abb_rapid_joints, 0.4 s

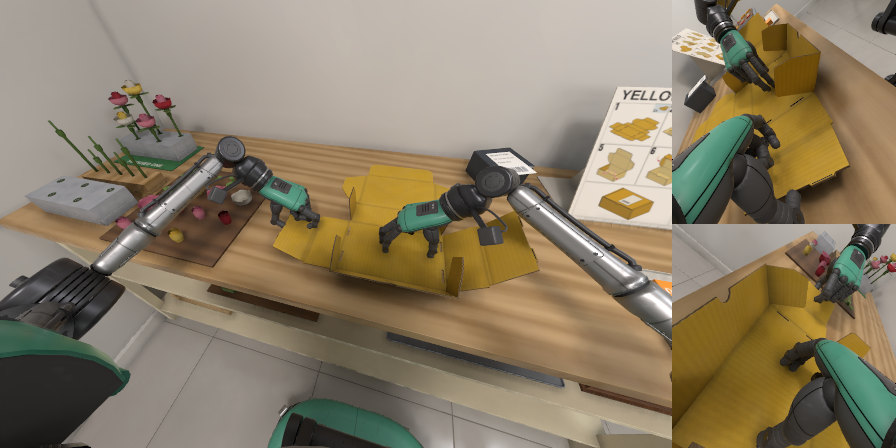R joints 58 35 -52 95 85 -75 -45, 485 -44 856, 0 2 -100, 0 100 2, 84, tips 15 -7 123, 24 92 126, 7 92 124, -10 41 65, -21 39 58. L joints 42 49 -27 95 93 -86 -62, 486 220 867, 1 -7 -100, -6 100 -7, 37, tips 16 -9 110, 16 -79 109, 6 -43 74, -10 -40 66, -22 -39 59. Torso joints 223. Base. Camera 144 23 1274, 66 19 -72, 24 -97 -3
T_ROB_R: MoveAbsJ [58.2,34.6,-52.2,95.0,84.7,-75.1,-44.8], vmax, fine, tool0;
T_ROB_R: g_MoveTo 84.2;
T_ROB_R: Set_thumb [15.0,-6.8,123.4];
T_ROB_R: Set_index [23.8,92.4,125.6];
T_ROB_R: Set_middle [6.5,92.4,124.4];
T_ROB_R: Set_ring [-9.8,40.7,64.7];
T_ROB_R: Set_little [-21.5,39.3,58.5];
T_ROB_L: MoveAbsJ [42.2,48.8,-26.8,94.6,93.1,-85.5,-61.5], vmax, fine, tool0;
T_ROB_L: g_MoveTo 37.1;
T_ROB_L: Set_thumb [16.1,-9.3,109.7];
T_ROB_L: Set_index [15.7,-79.2,108.7];
T_ROB_L: Set_middle [6.2,-43.4,74.1];
T_ROB_L: Set_ring [-9.9,-40.4,66.0];
T_ROB_L: Set_little [-21.7,-39.5,59.3];
Set_torso [223.4];
Set_base [0.0,0.0,0.0];

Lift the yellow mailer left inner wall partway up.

T_ROB_R: MoveAbsJ [57.7,34.0,-53.3,93.7,83.7,-74.9,-45.2], vmax, fine, tool0;
T_ROB_R: g_MoveTo 81.3;
T_ROB_R: Set_thumb [15.2,-1.3,124.4];
T_ROB_R: Set_index [23.7,95.1,125.5];
T_ROB_R: Set_middle [6.5,94.9,125.2];
T_ROB_R: Set_ring [-9.9,40.7,64.8];
T_ROB_R: Set_little [-21.2,39.3,58.5];
T_ROB_L: MoveAbsJ [49.1,45.0,-28.5,98.8,94.5,-86.7,-51.5], vmax, fine, tool0;
T_ROB_L: g_MoveTo 28.9;
T_ROB_L: Set_thumb [15.3,-17.8,106.7];
T_ROB_L: Set_index [15.2,-78.8,108.6];
T_ROB_L: Set_middle [5.7,-43.4,73.9];
T_ROB_L: Set_ring [-10.0,-40.4,65.9];
T_ROB_L: Set_little [-21.0,-39.2,60.2];
Set_base [0.0,-0.4,-0.1];
